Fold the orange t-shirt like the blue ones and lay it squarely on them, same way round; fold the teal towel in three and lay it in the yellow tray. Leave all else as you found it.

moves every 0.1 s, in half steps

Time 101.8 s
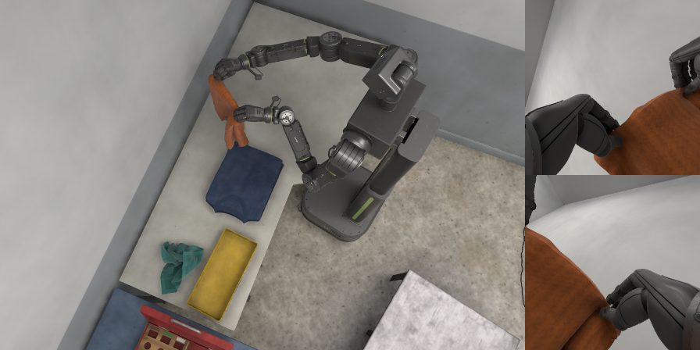C574 R440896458424553462453415475000t517529603i519542606m503540606r489538602l477539592e559883491 L461897421414551505552585512002t510473604i518459605m503459607r489459603l477461592e545933367

B505505586
B504505584
Lr501503499 B504505582
B504504579
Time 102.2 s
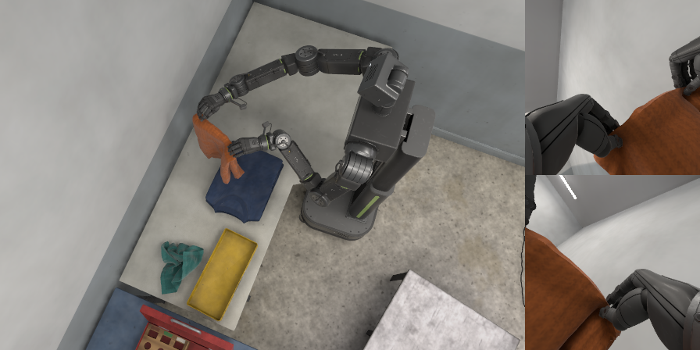C574 R429897420434553446459415466000t517529603i519542606m503539606r489538602l477539592e536883475 L457897388415551487548585523002t510473604i518459605m503459607r489459603l477461592e552933351

B504504575
B504504571
B504504565
B503503559
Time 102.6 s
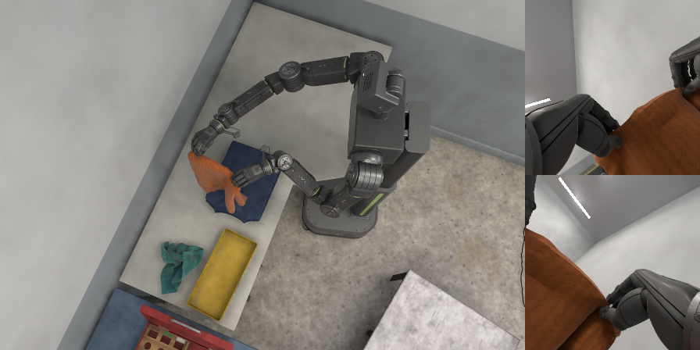C574 R426897377448553433468415457000t517529603i519542606m503539606r489538602l477539592e519883458 L462897353420551468542585533002t509473604i518459605m503459607r489459604l477461592e561933340

B503503552
B502503545
B502502537
B501501528
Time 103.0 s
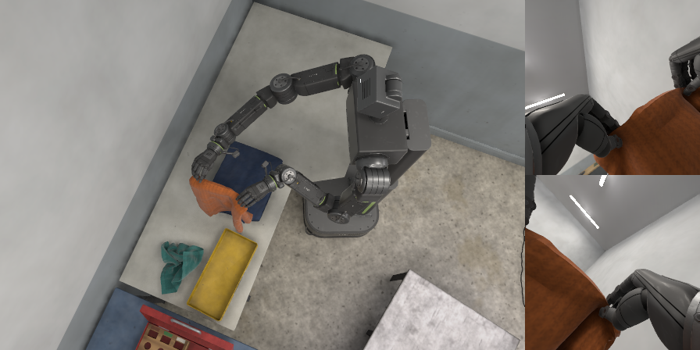C574 R429896354457553427474415454000t517529603i519542606m503539606r489538602l477539592e511883445 L468897335425551458537585538002t509473604i518459605m503459607r489459604l477461592e568933334

B501501520
B501501511
hold
hold
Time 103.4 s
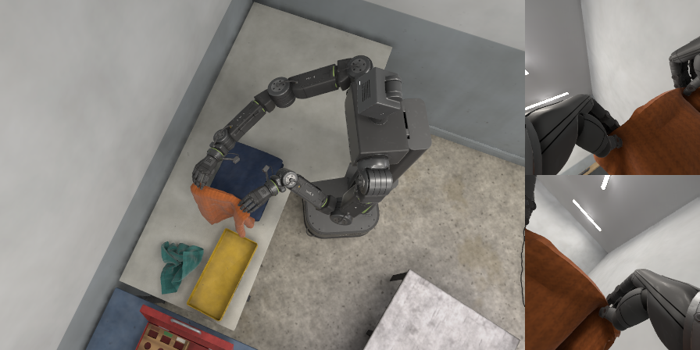C574 R430897349459553426475415453000t517529603i519542606m503539606r489538602l477539592e509883441 L469897331426551456536585539002t509473604i518459605m503459607r489459604l477461592e570933332

hold
hold
hold
hold
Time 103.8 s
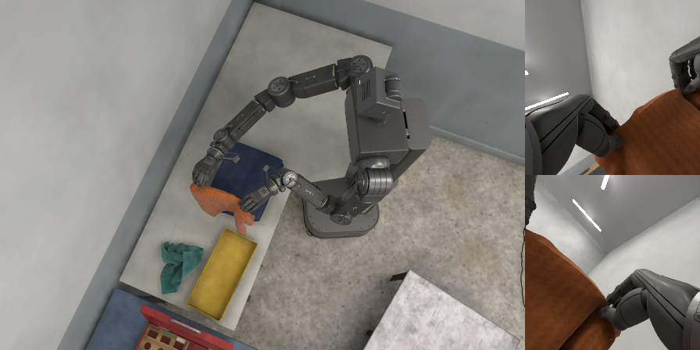C574 R430896350459553426475415453000t517529603i519543606m503539606r489538602l477539592e509883441 L469897331426551456536585539002t509473604i518459605m503459607r489459604l477461592e570933332

hold
hold
hold
hold
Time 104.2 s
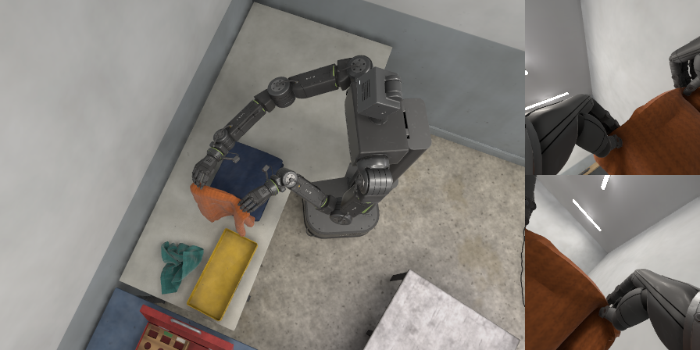C574 R430896350459553426475415453000t517529603i519543606m503539606r489538602l477539592e509883441 L469897331426551456536585539002t509473604i518459605m503459607r489459604l477461592e570933332

hold
hold
hold
hold
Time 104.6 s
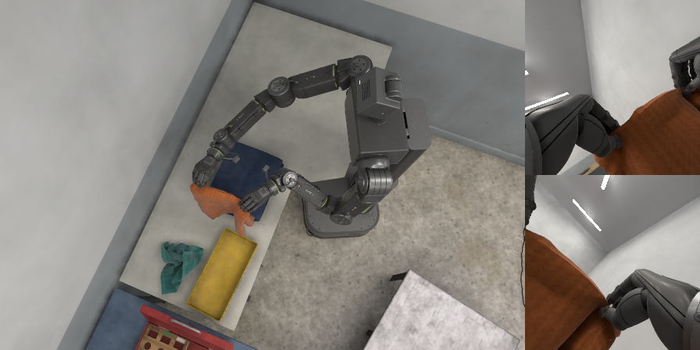C574 R430896350459553426475415453000t517529603i519543606m503539606r489538602l477539592e509883441 L469897331426551456536585539002t509473604i518459605m503459607r489459604l477461592e570933332

hold
hold
hold
hold
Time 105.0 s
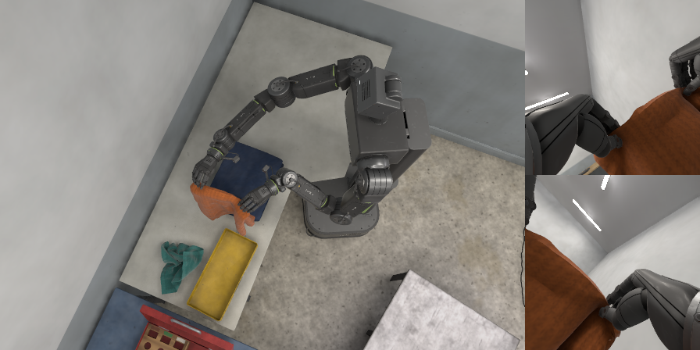C574 R430896350459553426475415453000t517529603i519543606m503539606r489538602l477539592e509883441 L469897331426551456536585539002t509473604i518459605m503459607r489459604l477461592e570933332

hold
hold
hold
hold
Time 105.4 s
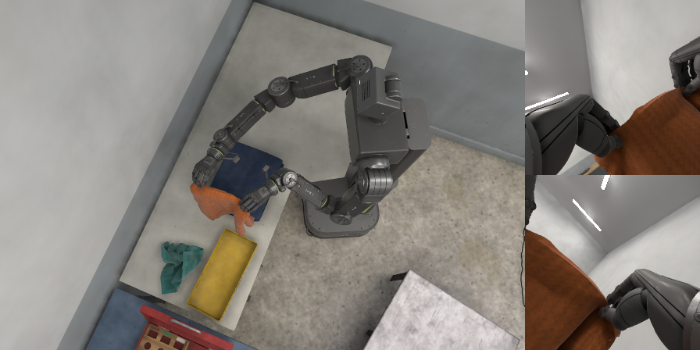C574 R430896350459553426475415453000t517529603i519543606m503539606r489538602l477539592e509883441 L469897331426551456536585539002t509473604i518459605m503459607r489459604l477461592e570933332

hold
hold
hold
hold
R504500502 L504500502
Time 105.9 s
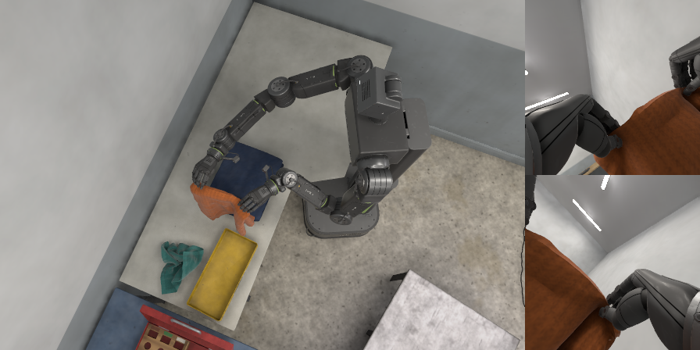C574 R430896350459553426475415453000t517529603i519543606m503539606r489538602l477539592e509883441 L469897331426551456536585539002t509473604i518459605m503459607r489459604l477461592e570933332

R504510502e501512494 L504510502e497512500
R504528502e501528494 L503528500e497530500
R504544502e501544494 L503546500e497546500
R503554503e501552494 L501554502e498554501
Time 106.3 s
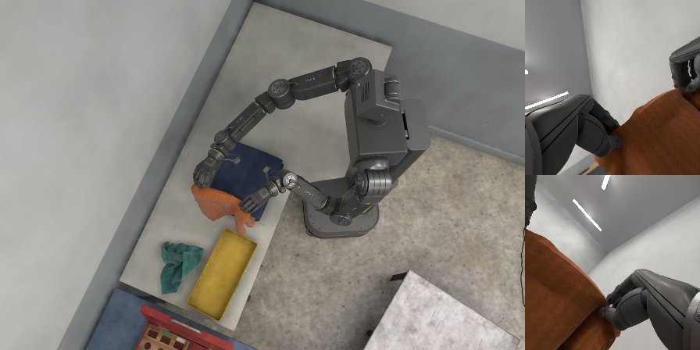C574 R431902350459553426475415453000t517529603i519543606m503539606r489538602l477539592e509887441 L469902331426551456536585539002t509473604i518459605m503459607r489459604l477461592e571936332

R503550503e499552496 L501550502e496554501
R503536503e499540496 L504536502e496542501
L504518502
R504504502
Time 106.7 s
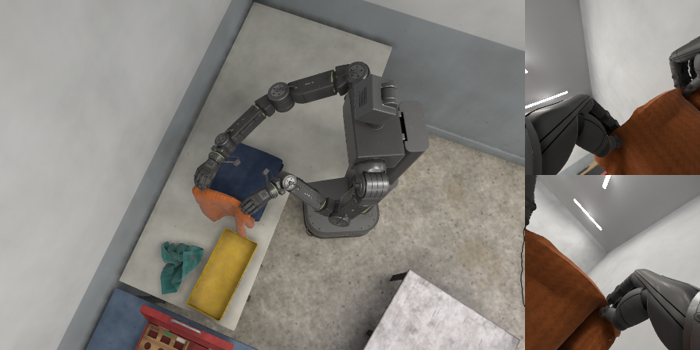C574 R430908350459553426475415453000t517529603i519543606m503539606r489538602l477539592e509894441 L469908331426551456536585539002t509473604i518459605m503459607r489459604l477461592e570944332

hold
hold
R503506503 L504506505e499498493
R502514506502500499500 L504514507502502499500e500498484
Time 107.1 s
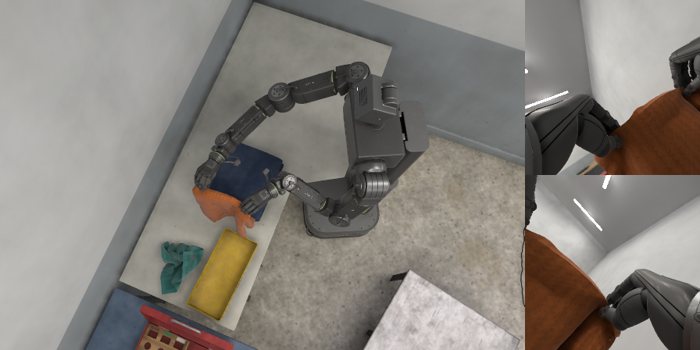C574 R430908350459553426475415453000t517529603i519543606m503539606r489538602l477539592e509894441 L469908331426551456536585539002t509473604i518459605m503459607r489459604l477461592e570944332

R501526510503498497500 L503526513503504497500e501496473
R500536513506498498500 L503536516506506495500e505498478
R500542516507498496500 L504542520506508495500
R503544519507498496500 L506544523506508495500
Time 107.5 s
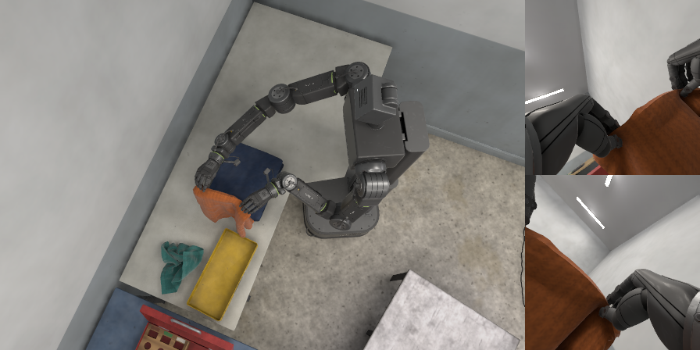C574 R430914352461556427474417450000t517529603i519543606m503539606r489538602l477539592e509895440 L469914334426554460539583540002t509473604i518459605m503459607r489459604l477461592e571943329

R505542522506498495500 L509542526506508495500
R508540525506498495500 L512540527509506495500
R510538528507498496500 L513536531508504494500
R513536531507498496500 L515536534508500494500
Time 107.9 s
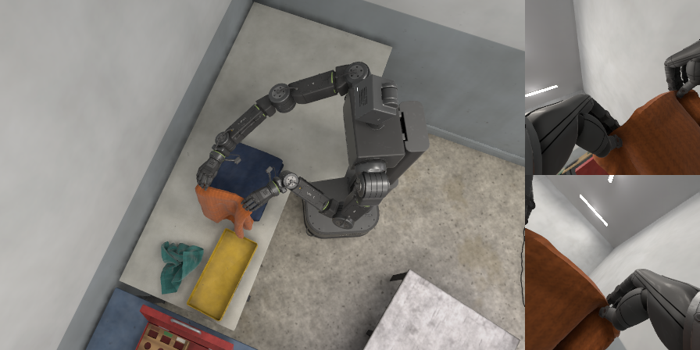C574 R431921355463560429473420447000t517529603i519543606m503539606r489538602l477539592e510897441 L470921338427558465543580542002t509473604i518459605m503459607r489459603l477461592e575944330

R515534534507496496500 L515534537508500494500
R516532538 L518532540508500494500
R518530540506496498500 L518530540508500494500
R517530543506496498500 L519528541508500494500
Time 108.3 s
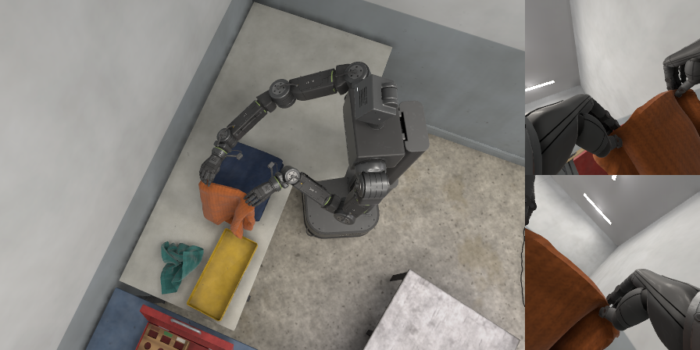C574 R433927361465563430473422444000t517529603i519542606m503539606r489538602l477539592e510898447 L472927345429562467546576546002t509473604i518459605m503459607r489459603l477461592e577945335

R520528543507496496500 L519528541509500492500
R520530543 L520528543509500492500
R520530543507498496500 L520530543508500494500e509502524
R519530541506496498500 L520530540508500494500
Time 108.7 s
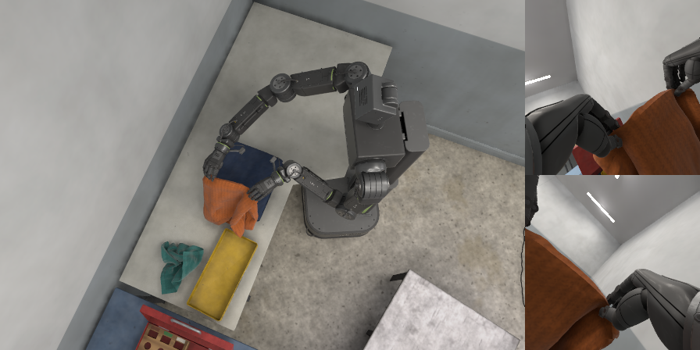C574 R436932368467566432472425440000t517529603i519542606m503539606r489538602l477539592e511900454 L475932352432566470549572549002t509473604i518459605m503459607r489459603l477461592e579946340

R518530540507496496500 L519530539508500494500
R518530540 L519530539508500494500
R518530540506500495500 L519532539508500494500
R519530539506500498500 L519532539509502492500
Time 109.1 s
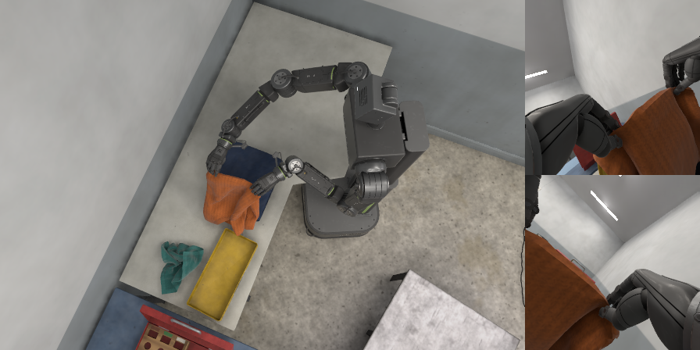C574 R438938375470569434471427438000t517529603i519542606m503539606r489538602l477539592e512901460 L478938358434570473551568552002t509473604i518459605m503459607r489459603l477461592e581946344

R519532539507500496500 L519532539509502492500
R519532539506500498500 L519530539508502494500
R519532539506500498500 L518530537508500494500
R518530537506500498500 L518532537508500494500
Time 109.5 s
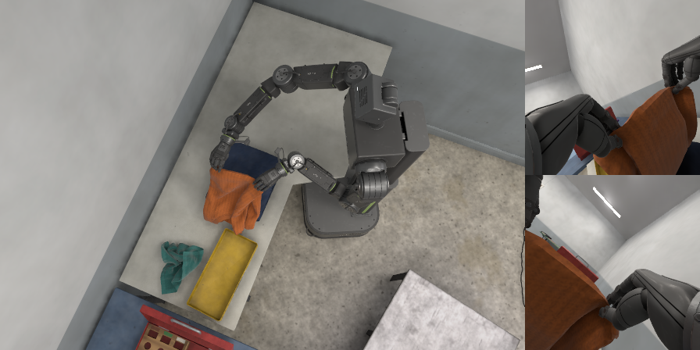C574 R441943381470571436470430435000t517529603i519542606m503538606r489538602l477539592e514902465 L480943365437574476554564555002t509473604i518460605m503459607r489459603l477461592e583946348

R518530537507500496500 L519530536508502494500e501500507
R518528534 L518528534508502494500e498500501
R514524530506500498500 L516524528506502495500e493500495
R512518521 L512518521506500495500e492500496
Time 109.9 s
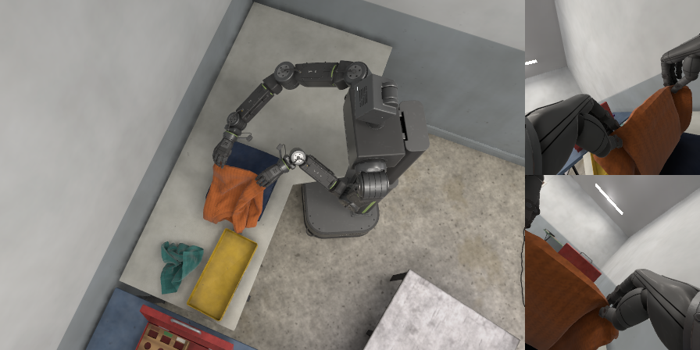C574 R443948387471574439469432433000t517529603i519542606m503538606r489538602l477539592e516903470 L483948370439577479556560557001t509474604i518460605m503459607r489459603l477461592e584946349

R509510514
L507504505
hold
hold
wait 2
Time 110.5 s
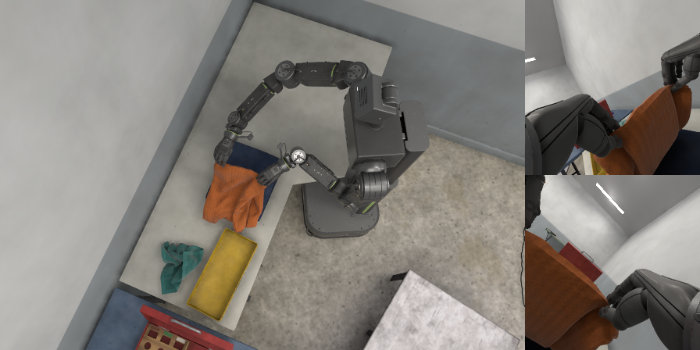C574 R444949388472574439469433433000t518529603i519542606m503538606r489538602l477539592e516903471 L483949371440578480557559558001t509474604i518460605m503459607r489459603l477461592e583946349

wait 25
R500498497 L503498497
R501498494 L501498494 B499498500
R499498490 L499500490 B498496500
R497498487 L498498486 B498494500
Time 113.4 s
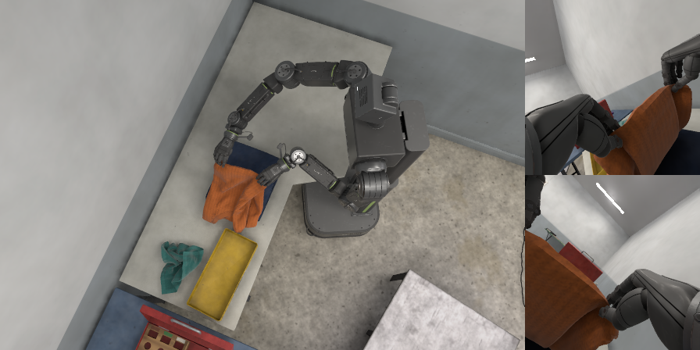C574 R444949388472574439469433433000t518529603i519542606m503538606r489538602l477539592e517903471 L483949371440578480557559558001t509474604i518460605m503459607r489459603l477461592e583946349

R497498484 L497498484 B497492500
R495498478 L495498478 B496491500
R492498475 L492498475 B495489500
R493496470 L494498471 B495488500
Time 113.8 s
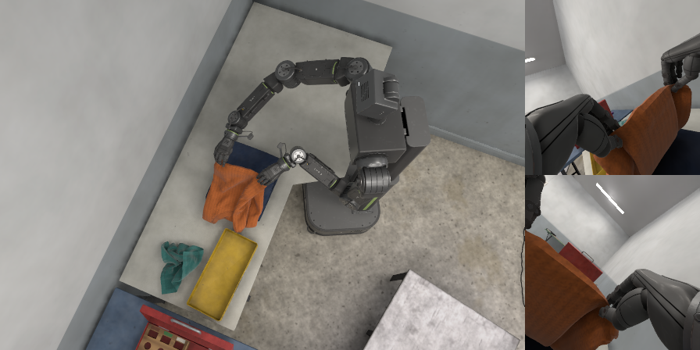C574 R444949389472574439469433433000t518529603i519542606m503538606r489538602l477539592e517904472 L484949372440578480557559558001t509474604i518460605m503459607r489459603l477461592e584946351

R490498466 L492498468 B495487501
R489498465 L490498466 B494486501
R488498463 L489498462 B494485500
R489498462 L491498461 B494485500
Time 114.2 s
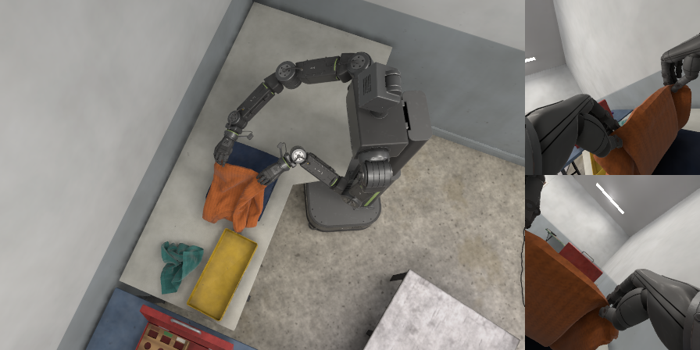C574 R444949389472574439469433432000t518529603i519542606m503538606r489538602l477539592e517904471 L484949372440578480557558558001t509474604i518460605m503459607r489459603l477461592e586946354

R489496462 L491498461 B494485500
R488498461 L490498459 B493485500
R488498461 L488498461 B493485500
R489498462 L488498461e490498469 B494485500
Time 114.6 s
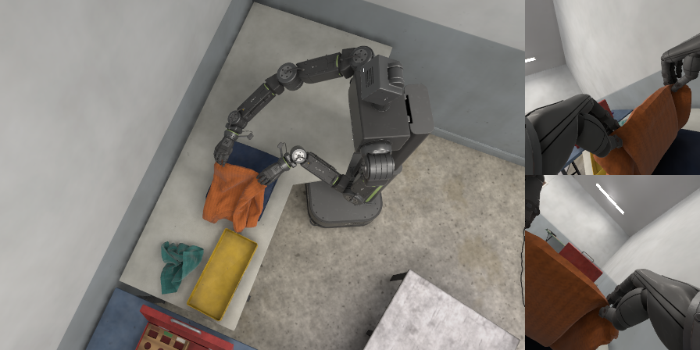C574 R444949389472574439469433433000t518529603i519542606m503538606r489538602l477539592e519904469 L484949372440578480557559558001t509474604i518460605m503459607r489459603l477461592e588946356

R491498464 L491498464 B494485501
R489498468 L489498465 B494487501
R490498469 L492498468 B495488500
R494496471 L494496471 B496489500
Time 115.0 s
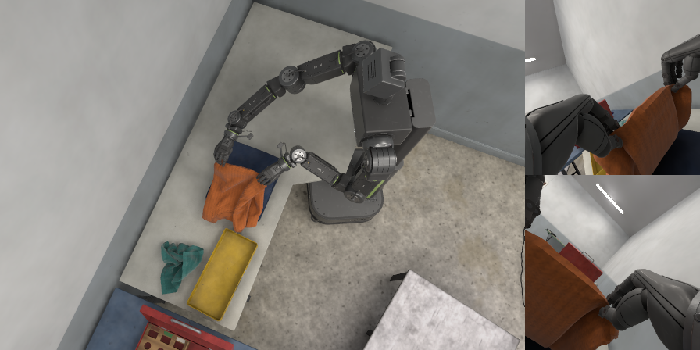C574 R444949389472574439470433433000t518529603i519542606m503538606r489538602l477539592e520903465 L484949372440578480557559558001t509474604i518460605m503459607r489459603l477461592e589946358

R494496474 L494498474 B496491500
R495498481 L495498478 B497493500
R497496484e516492419 L499498483 B498494500
R501496489e515494433 L500498487 B498495500
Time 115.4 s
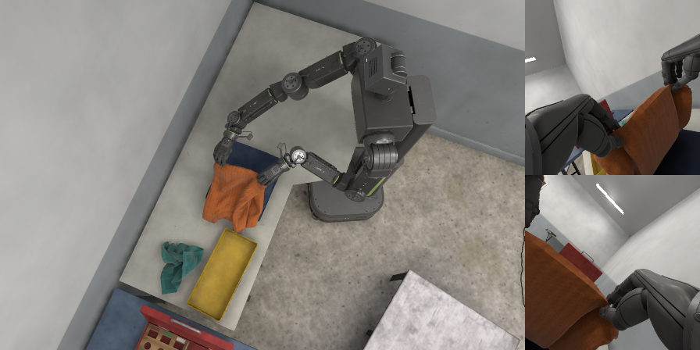C574 R443949388472574439470433433000t518529603i519542606m503538606r489538602l477539592e523902457 L484949372440578480557559558002t509474604i518460605m503459607r489459603l477461592e590946359

R503496495e509496458
Re504498483
hold
hold
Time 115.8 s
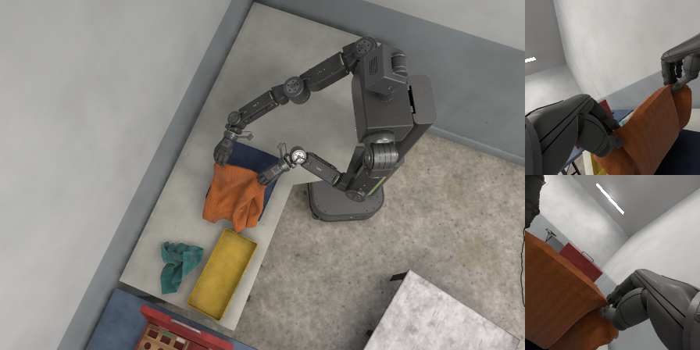C574 R444949388472574439469433432000t518529603i519542606m503538606r489538602l477539592e525902452 L484949371440578480557559558002t509474604i518460605m503459607r489459603l477461592e590946359

L503498500
hold
hold
hold
R506500508e493504526 L504502507
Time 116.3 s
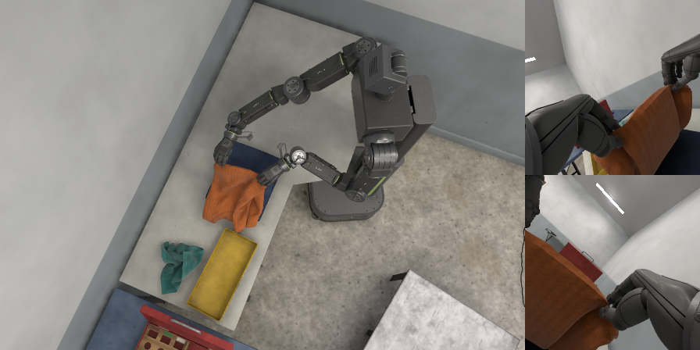C574 R444949388472574439469433432000t518529603i519542606m503538606r489538602l477539592e525902452 L484949371440578480557559558002t509474604i518460605m503459607r489459603l477461592e590946359

R510506515 L506508513
R515514524 L511516522502500499500
R517520533502498499500 L514522530
R519524536 L517526536503500497500
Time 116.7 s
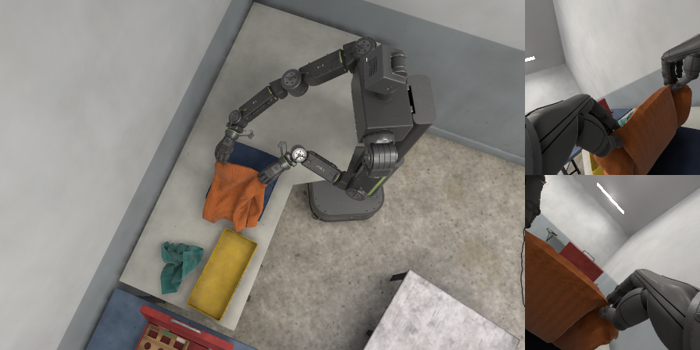C574 R445952391472574439469433432000t518529603i519542606m503538606r489538602l477539592e523903462 L485952375441578480557558558001t509474604i518460605m503459607r489459603l477461592e591946361

R521526537 L517528536503500497500
R521528537502498499500 L517530536503500497500
R519530539 L517532536503500497500
R518530540502498499500 L516530538503502497500
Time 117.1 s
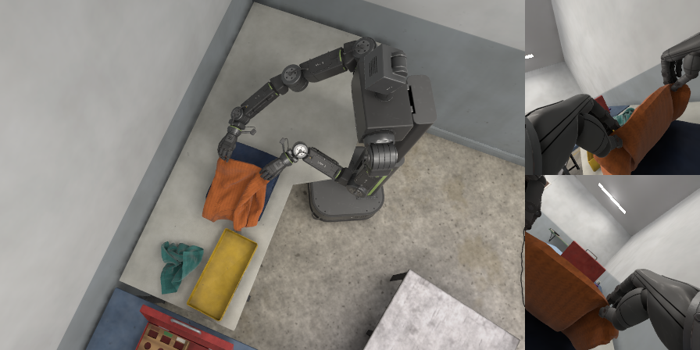C574 R447957397473575440470434431000t518529603i519542606m503538606r489538602l477539592e523906469 L487957380442579482558556559001t509474604i518460605m503459607r489459603l477461592e592946365

R519532539502498499500 L518530537503502497500
R519530539 L518530537
R518530537502498499500 L518532537503500497500
R518530537 L517532536503500497500
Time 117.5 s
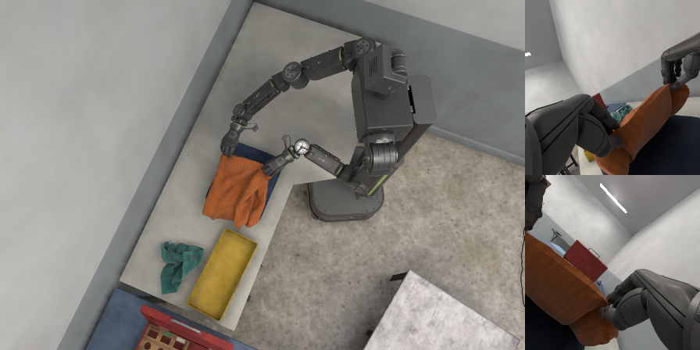C574 R450962403474576440470435430000t518529603i519542606m503538606r489538602l477539592e525909473 L489963387443580483559555560001t509474604i518460605m503459607r489459603l477461592e594946368

R518532537502498499500 L517532536
R518532537 L517532536503500497500
R518532537503498500500 L518532534
R519532536 L518532534503500497500
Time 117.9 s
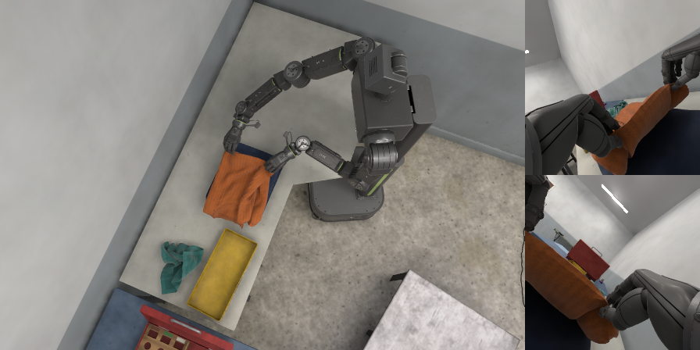C574 R452968409475576441471435430000t518529603i519542606m503538606r489538602l477539592e526911476 L492968392444581484559553560001t509474604i518460605m503459607r489460603l477461592e595947372

R518530534504500499500 L518532534
R518530534 L517532536500500497500
R517532536 L517532536500500497500e494498518
R517532536502500499500 L517532536500500497500e492498515
